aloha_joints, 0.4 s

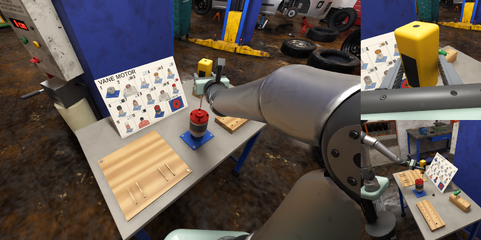R joints -10 -1 -2 131 -3 -29 3, 586 84 315, 97 17 -19, 17 -99 0, 55. Torso joints 489. Base. Head 2 45. Camera 14 153 645, 70 3 -71, 4 -100 0
[-0.182, -0.010, -0.041, 2.284, -0.058, -0.512, 0.045, 0.50, 0.489, 0.000, 0.000, 0.000, 0.038, 0.788]

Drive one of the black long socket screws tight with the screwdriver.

[-0.192, -0.027, -0.028, 2.291, -0.013, -0.504, 0.011, 0.41, 0.489, 0.000, 0.000, 0.000, 0.035, 0.789]
